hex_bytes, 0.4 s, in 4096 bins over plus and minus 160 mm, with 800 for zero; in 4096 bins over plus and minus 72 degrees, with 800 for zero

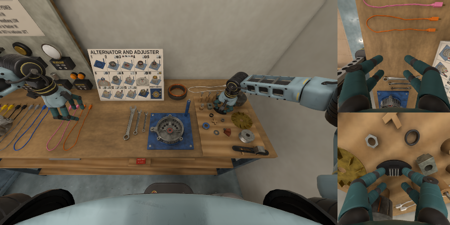R 321 549 433, 12 98 17, -82 0 57, 33, tips 19 -25 131, 19 25 131, -19 24 131, -19 -25 131. L -415 421 299, 0 100 0, -1 0 100, 44, tips 19 30 131, 19 -30 131, -19 -30 131, -19 30 131. Base. Head 0 54. Camera 579, 0 81 58, 100 0 0

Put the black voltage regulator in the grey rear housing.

800800800800800800D3380087A7DA8007507CE80075D7CE80089E7D48008008008008008009C2800800800800800800800800800800800800800800800800800
